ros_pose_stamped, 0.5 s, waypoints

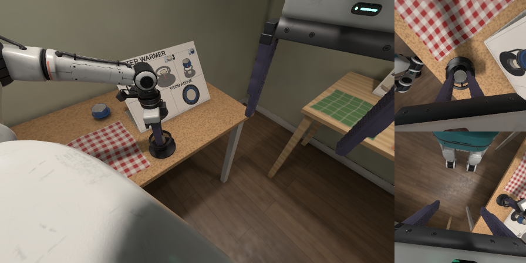R 372 28 1154, 0 0 -100, 0 100 0, 128. L 394 408 847, 0 0 -100, 71 70 0, 37. Base. Camera 135 46 1336, 56 39 -73, 58 -82 0
right_pose: {position: {x: 0.3716, y: 0.0280, z: 1.1541}, orientation: {x: 0.001, y: 1.000, z: 0.000, w: 0.000}}
right_gripper: {position: 0.1280}
left_pose: {position: {x: 0.3944, y: 0.4083, z: 0.8468}, orientation: {x: -0.387, y: -0.922, z: 0.001, w: 0.002}}
left_gripper: {position: 0.0368}
base: {forward: 0.0000, left: 0.0000, turn_left: 0.000}

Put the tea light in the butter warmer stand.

right_pose: {position: {x: 0.3716, y: 0.0281, z: 1.1545}, orientation: {x: 0.001, y: 1.000, z: 0.000, w: 0.000}}
left_pose: {position: {x: 0.3944, y: 0.4081, z: 0.8110}, orientation: {x: -0.387, y: -0.922, z: 0.000, w: 0.000}}
left_gripper: {position: 0.0330}
base: {forward: 0.0002, left: 0.0000, turn_left: 0.000}
